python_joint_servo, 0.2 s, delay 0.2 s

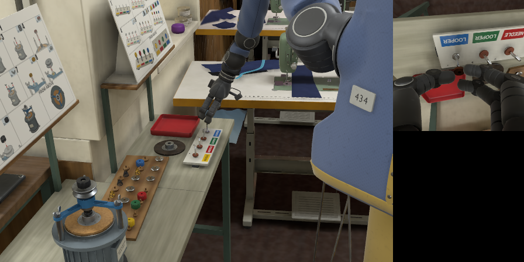R joints 47 134 -136 106 18 10 33, -111 -905 73, 36 -24 -90, 83 53 19, 8, tips 0 -18 159, 15 18 161, -15 9 159. Torso joints 745. Base. Camera 1063 538 936, -55 -71 -44, -78 63 -4
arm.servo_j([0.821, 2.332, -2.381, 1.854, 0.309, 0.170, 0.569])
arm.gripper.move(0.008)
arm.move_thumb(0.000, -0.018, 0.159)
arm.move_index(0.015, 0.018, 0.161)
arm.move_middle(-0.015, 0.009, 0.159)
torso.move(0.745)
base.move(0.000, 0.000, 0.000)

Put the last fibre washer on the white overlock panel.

arm.servo_j([0.842, 2.318, -2.399, 1.843, 0.312, 0.161, 0.565])
arm.gripper.move(0.000)
arm.move_thumb(0.000, -0.015, 0.158)
arm.move_index(0.015, 0.014, 0.159)
